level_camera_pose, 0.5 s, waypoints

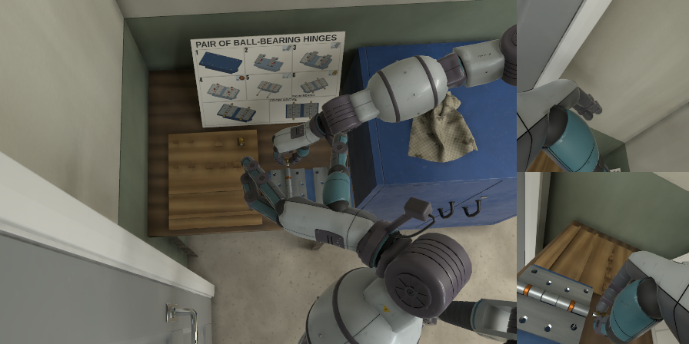R 82 1310 431, -4 99 -14, -100 -3 5, 0, tips 21 45 153, 26 71 155, 9 56 80. L 54 677 228, -18 37 91, 96 -14 24, 119, tips 21 14 152, 30 -130 154, 6 -130 154. Base. Camera 1385, 0 96 29, 100 0 0
R520828358496599486400497505000t500500500i500500500m500500500 L513669307482537591596486524119t500500500i500500500m500500500 B500500500

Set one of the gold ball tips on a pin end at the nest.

R521828356495599488401497516000t504522493i502480492m500500498 L513669307482537591596485525119
